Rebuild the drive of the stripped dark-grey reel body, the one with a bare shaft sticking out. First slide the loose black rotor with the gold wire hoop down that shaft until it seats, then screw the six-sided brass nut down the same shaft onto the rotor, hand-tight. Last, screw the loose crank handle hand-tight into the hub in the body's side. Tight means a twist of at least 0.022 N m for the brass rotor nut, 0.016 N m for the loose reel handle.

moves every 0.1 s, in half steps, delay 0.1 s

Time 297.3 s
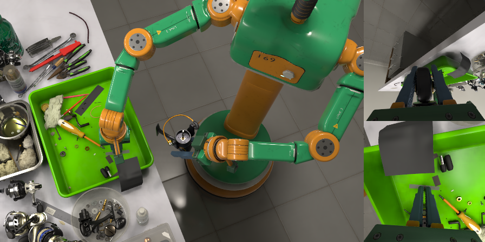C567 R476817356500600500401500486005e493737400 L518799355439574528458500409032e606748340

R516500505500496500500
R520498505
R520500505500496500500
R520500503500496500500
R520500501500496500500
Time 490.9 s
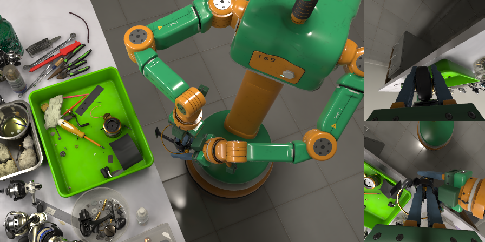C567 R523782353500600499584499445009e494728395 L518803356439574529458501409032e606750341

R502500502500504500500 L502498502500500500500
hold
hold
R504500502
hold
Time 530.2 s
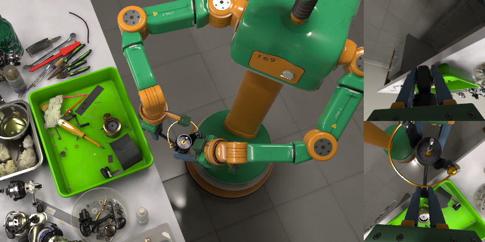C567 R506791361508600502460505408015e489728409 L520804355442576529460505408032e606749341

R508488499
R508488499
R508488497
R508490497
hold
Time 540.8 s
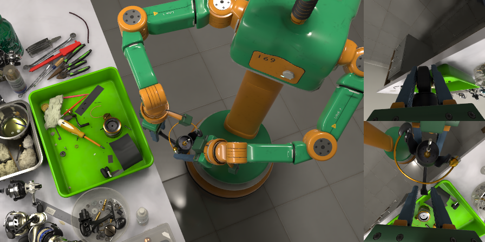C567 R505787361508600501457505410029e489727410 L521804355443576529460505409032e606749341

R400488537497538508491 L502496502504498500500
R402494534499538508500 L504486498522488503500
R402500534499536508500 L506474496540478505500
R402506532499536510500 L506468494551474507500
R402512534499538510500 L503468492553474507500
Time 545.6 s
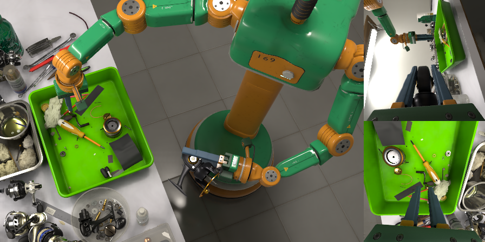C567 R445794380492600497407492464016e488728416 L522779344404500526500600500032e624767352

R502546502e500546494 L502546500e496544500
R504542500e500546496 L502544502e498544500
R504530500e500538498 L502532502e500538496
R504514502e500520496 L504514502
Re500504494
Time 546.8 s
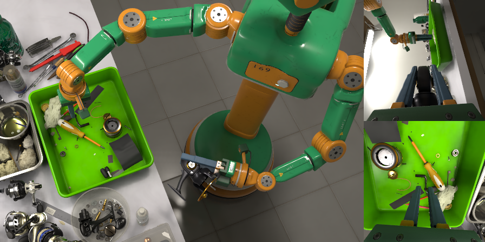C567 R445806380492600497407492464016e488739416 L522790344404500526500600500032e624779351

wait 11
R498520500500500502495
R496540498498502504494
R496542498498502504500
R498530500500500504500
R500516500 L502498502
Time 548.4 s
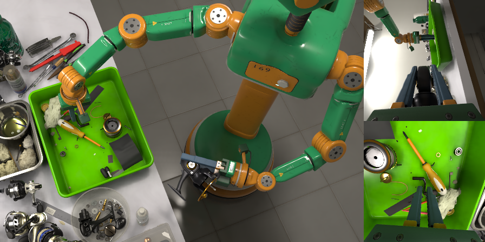C567 R444813380491599496407490465010e489742414 L522790344404500526500600500032e624779351

hold
hold
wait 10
R504500500
R504502500498500500500
R504504500
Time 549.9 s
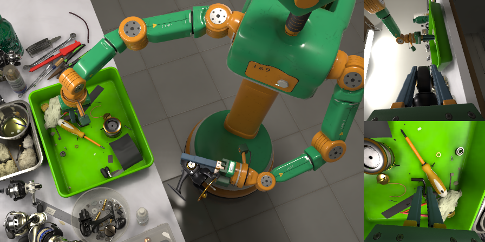C567 R443815380490599497407489465010e489743412 L521790344404500526500600500032e624779351

R504504502
R504504502
R504506502
R504508502
R502506502
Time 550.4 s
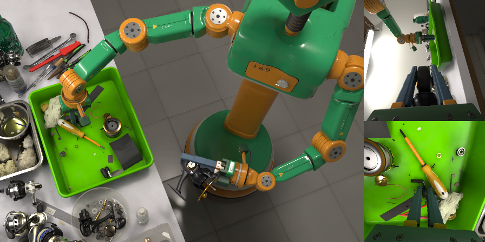C567 R443816379490599496407489465010e489744412 L521790344404500526500600500032e624779351

R504498502
hold
hold
hold
hold
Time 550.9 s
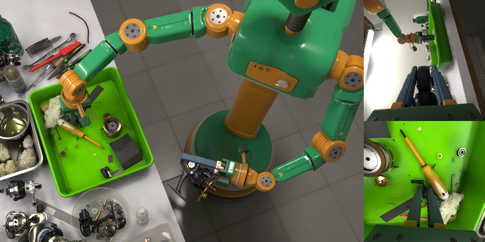C567 R444817379490599496407489465010e489744412 L521790344404500526500600500032e624779351

hold
hold
R502498502
hold
hold
hold
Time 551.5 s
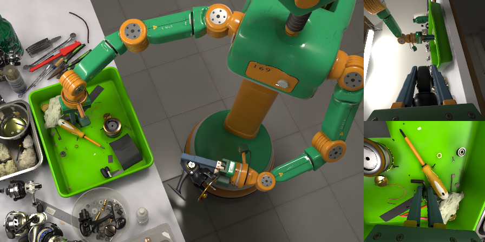C567 R443817379490599496407489465010e489744412 L521790344404500526500600500032e624779351

hold
hold
hold
hold
hold
hold
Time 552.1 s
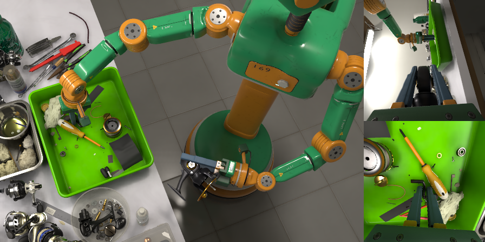C567 R443816379490599496407489465010e489744412 L521790344404500526500600500032e624779351

R504498502500500500490
hold
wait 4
R504496502
R504486504
R506474504
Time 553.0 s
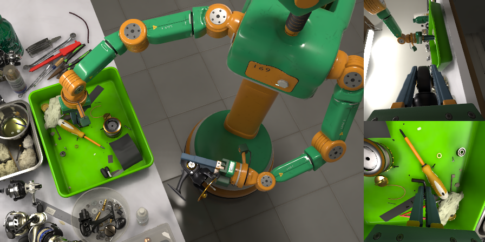C567 R443816379490599496407489465004e489743412 L521790344404500526500600500032e624779351

R508462503
R508452503
R510442503
R510442503
R508464503
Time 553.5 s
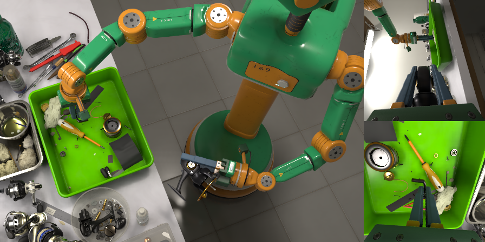C567 R444806380490599496407489465004e488739417 L521790344404500526500600500032e624779351

hold
hold
hold
hold
hold
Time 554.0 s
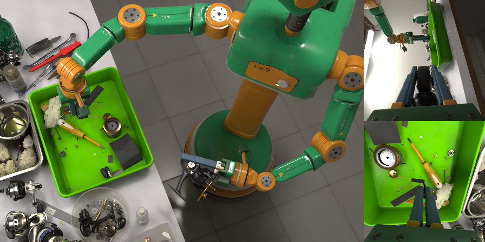C567 R445802380490599496407489465004e488737418 L521790344404500526500600500032e624779351

hold
hold
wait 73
Re502516494
hold
Re502520494
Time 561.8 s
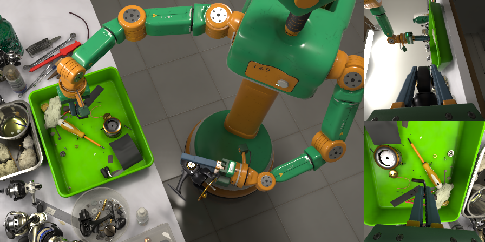C567 R445801380490599496407489465004e488739418 L521790344404500526500600500032e624779351

R504500502
Re504522496
R506498502500500500500e503524492
R506500502e503522488
R504498502496496502500e502516504
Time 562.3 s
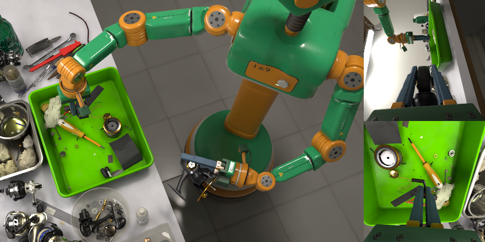C567 R445801380490599496407489465004e489743417 L521790344404500526500600500032e624779351

R508494503487482513500
R518486501477468522500
R536476494471460524500
R553470483471458520500
R568468474471458518500
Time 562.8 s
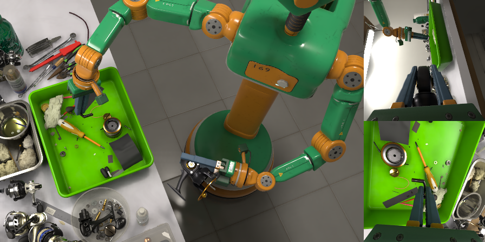C567 R449798379477595477421468447004e490737434 L521790344404500527500600500032e624779351

R576466467469460516500
R582464463465462514500
R583460457463462514500e528464532
R583456449463464512500
R585452444461464511500
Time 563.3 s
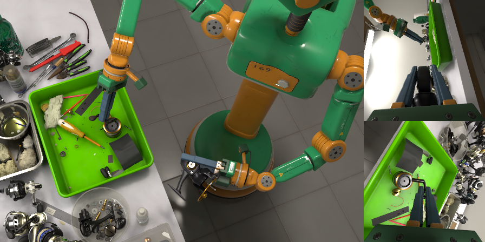C567 R469789369477579443449440438004e497716444 L522790344404500526500600500032e624778351

R582450441459466511500
R576448441456466509500
R570446443456466509500
R565446450456468509500
R559448452454468507500
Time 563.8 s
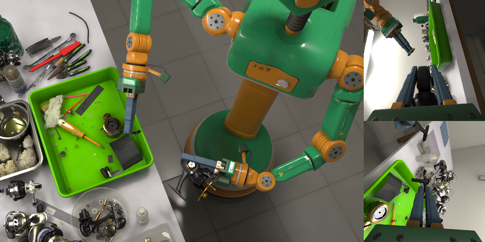C567 R488775354493550414473416453004e500721451 L522790344404500526500600500032e624778351

R553452458456466507500
R550458465456466509500
R548464471458466509500
R549474479460464509500
R551488487464462508500
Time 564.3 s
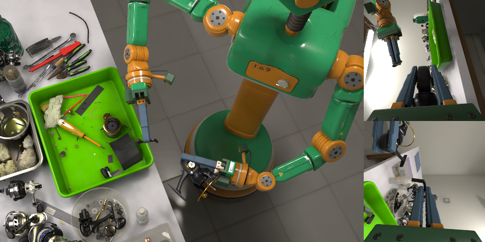C567 R500764344519514403489402484004e496730448 L521790344404500526500600500032e624778351

R556502494467460510500
R558516500471458510500
R563530510475454510500
R561538510481458509500
R548528497490474507500
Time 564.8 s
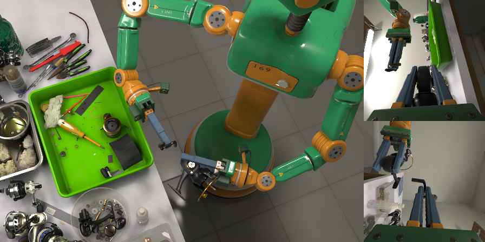C567 R514767344554490416498401510004e490739434 L521790344404500526500600500032e624778351

R535516480e496514466
R528508472e496506468
R526510470e498510470
R524510470
R520510475
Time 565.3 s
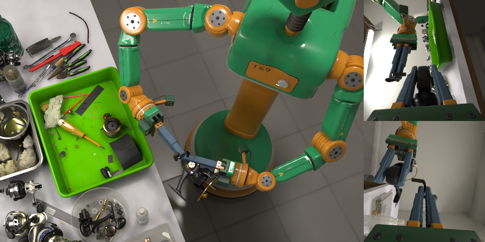C567 R523772337560489421499401513004e489745423 L522790344404500526500600500032e624778351

R513504485
hold
hold
hold
hold
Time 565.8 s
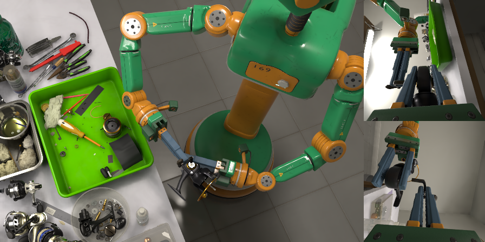C567 R524773335560489421499401513004e489746421 L521790344404500526500600500032e624778351

hold
R502500500
hold
R502500502
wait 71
R504500500
R506500498502502500500
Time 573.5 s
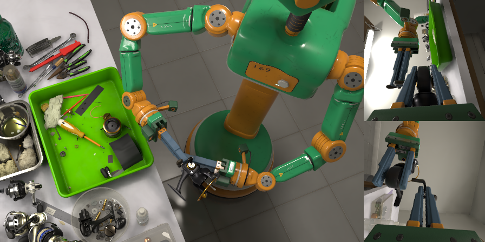C567 R524773335560489421499401513004e489746421 L521790344404500526500600500032e624778351

R508502497
R508502499502500502500
R506504500502500502500
R504506500
R504508502
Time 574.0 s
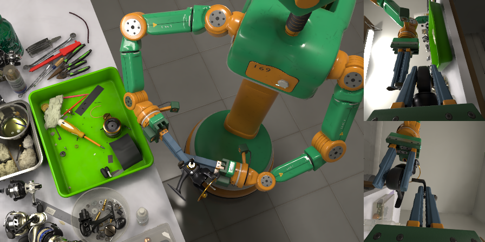C567 R525774334559491420500401511004e489746421 L521790344404500526500600500032e624778351

R502510502
R502506502
hold
hold
hold
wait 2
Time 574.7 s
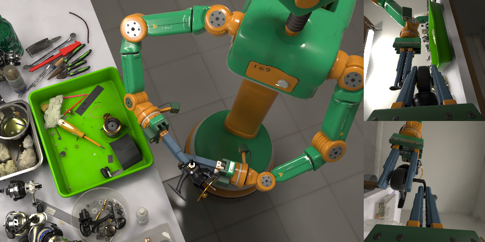C567 R525776334559491420500401511004e489747420 L521790344404500526500600500032e624778351

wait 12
R504500502498500500500
R504502502
R502504502498502498500
R502504502498502498500
R502504502498506500500
R502502504500510502500
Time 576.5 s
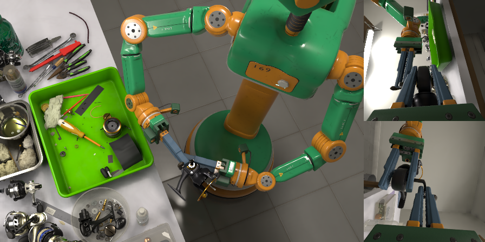C567 R525776334558489419498401512004e490748420 L521791344404501526500600500032e624778351

R502502506500516502500
R502500506498518500500
R502500506498522500500
R502500506500522502500
R502500506500512502500
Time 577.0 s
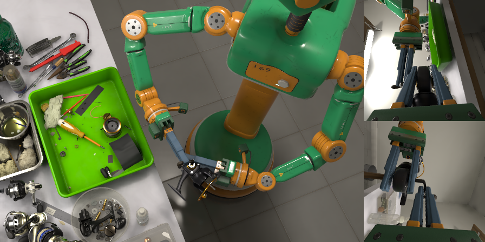C567 R525777335544489411501401513004e490748424 L522790344404500527500600499032e624779351

hold
hold
R504500502500500500500
hold
hold
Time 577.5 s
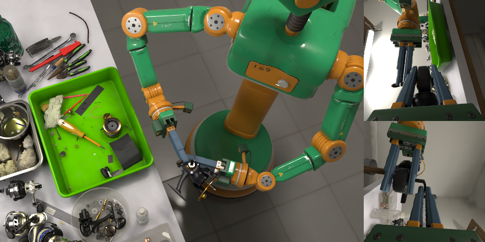C567 R524777335539489408502401512004e490748425 L522791344404500526500600499032e624779352

hold
hold
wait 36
R504498504498512502500
R502498506498526502500
R505498508498530502500
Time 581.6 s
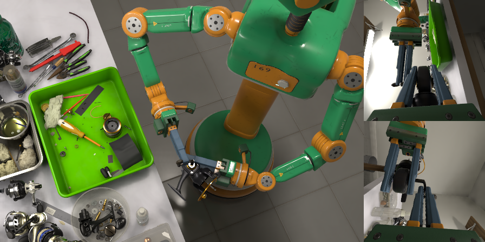C567 R524777335532489406503401512004e490749426 L522790344404500526500600499032e624779352

R505498508498526502500
R504500504498516502500
R504500502
hold
R504500502500498502500
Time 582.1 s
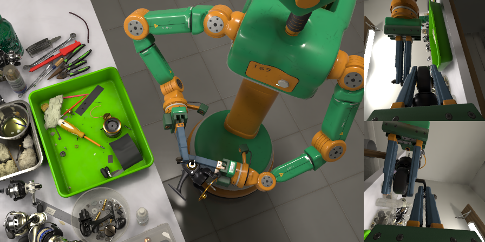C567 R524777336515489402505401512004e491752427 L522790344403500526499600499032e624779352

hold
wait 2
R504496502
R506494502
R506494502
hold
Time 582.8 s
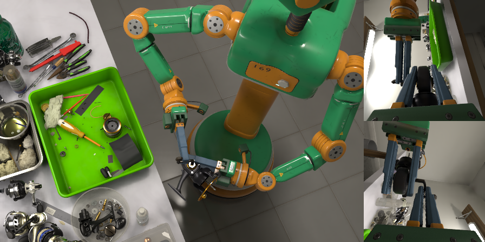C567 R524777336515490402506401511004e491751427 L522790344403499526499600499032e624779352

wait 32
L500502500498500496500
R504496500 L502504498496500496500
R504498500 L502504498494500496500
R502498500498498502510 L502504498492500497500e501488486
R502498502498500502505
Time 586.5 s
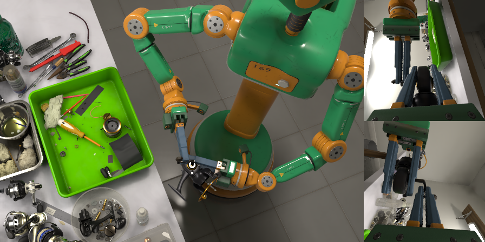C567 R524777336516490402506401511004e491751427 L522790343403501526500600497032e624778351

hold
hold
R502498506
R500500526
R495504550
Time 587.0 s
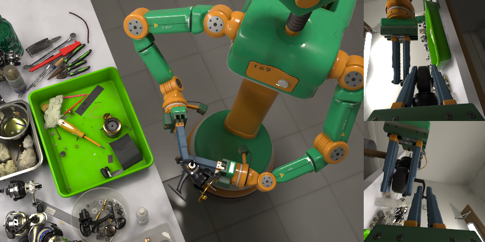C567 R524777336516489402506401512009e491751427 L522791343404503526501600494032e624777350

R492506565
R492504563500498500500
R493502541
hold
hold
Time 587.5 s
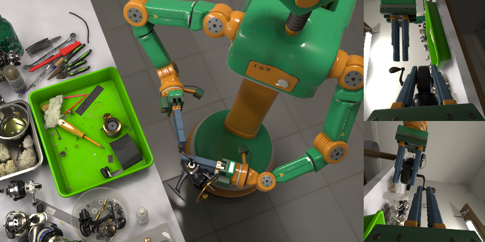C567 R522778350516490402506401511009e491745434 L522791343404503526501600494032e624777350

hold
hold
hold
hold
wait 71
R468494504516504507500
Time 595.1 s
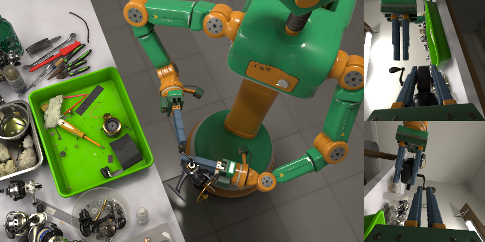C567 R522778349516490402506401512009e491746434 L522791343403503526501600494032e624777350

R436488504531508512500
R434484500537508508500
R449482493534508500500
R467482488532506494500
R477482487529504490500
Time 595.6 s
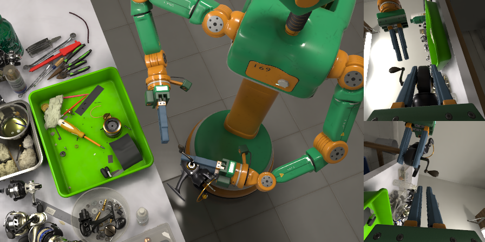C567 R509775349512514402511401487009e493731443 L522791343404503526501600494032e624777350

R485482491531504486500e513484519
R492484495531504486508e511492515
R502484500531500484500e507502510
R508484503533498484521
R514482505533494484500
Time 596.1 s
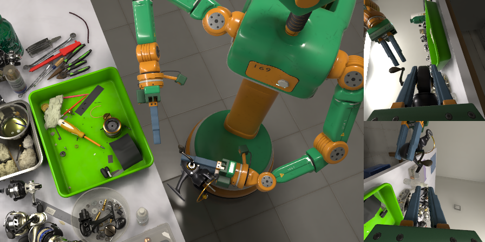C567 R506771347514541410499409459017e496726447 L522791343403503526501600494032e624777350

R520484507535492486513
R525484508537490488500
R527486510540490491513
R529486510542488497500
R531486508544488501512
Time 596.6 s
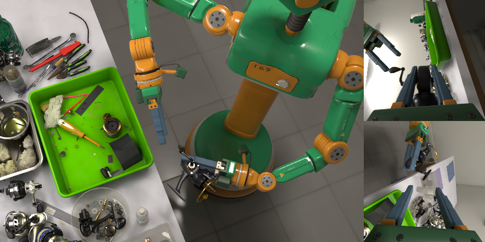C567 R511766349528569433494431428056e491732437 L522791343403503526501600494032e624777350

R531488508547486507500
R530492506549486513512
R530496504549488521500
R528500502548492527500e520474374
R524500502540494531500e528454404 Le496498500
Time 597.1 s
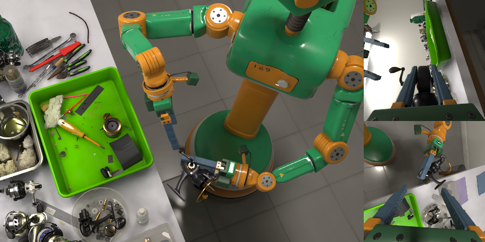C567 R518764350526591467507464407080e489737410 L522791343403503526501600494032e624777350

R520500501534496532500e531450426
R516498501528498528500e536454436
R512496499524500523500e535460450
R508498501513500513500
R504500502
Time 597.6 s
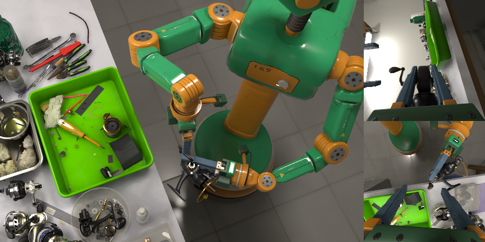C567 R522764350502600498515498401080e497725390 L522791343403503526501600494032e624777350

hold
hold
hold
hold
R504498502500500502500
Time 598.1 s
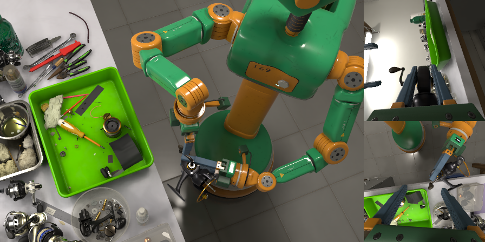C567 R522764350500600500515500401080e498724389 L522791343403503526501600494032e624777350

hold
R502500502
hold
hold
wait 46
R506508498496500500500
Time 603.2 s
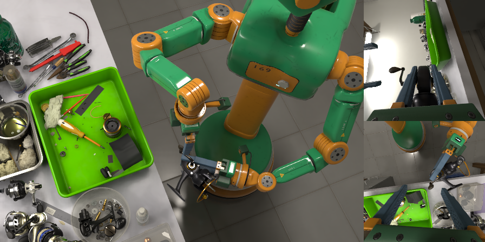C567 R522764350499600500515500401080e498724389 L522791343404503526501600494032e624777350

R508520493492500499500e493502510
R506528494490498499500e491504513
R504532496492498501500e491504513
R504540498e493504510
R504548498498500500500
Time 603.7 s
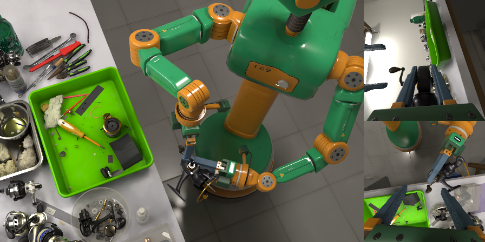C567 R523769348500600494516495401080e496725391 L522791343404503526501600494032e624777350

R502550498
R502548502
R501530512
R502510524
R508500530
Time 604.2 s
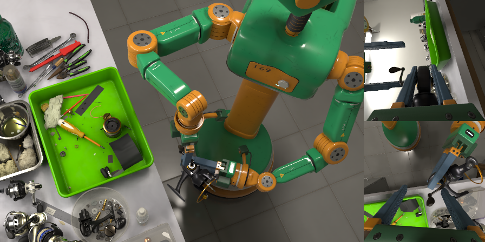C567 R523781348500600494516494401080e495730393 L522791343404503526501600494032e624777350

R514500527
R521500521
R527500512
R532500506
R532500498
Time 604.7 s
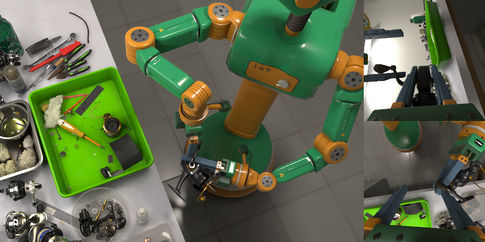C567 R528782354500600493516494401080e494730394 L522791343403503526501600494032e624777350

R527498488
R523498482
R517498477
R508498475
R498498474
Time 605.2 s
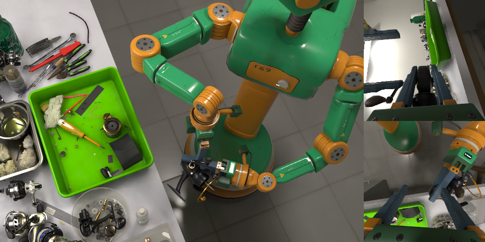C567 R533781350500600494516494401080e497729389 L522791343404502526501600495032e624777350

R488498477
R481498483
R477498489
R474498498
R474500506
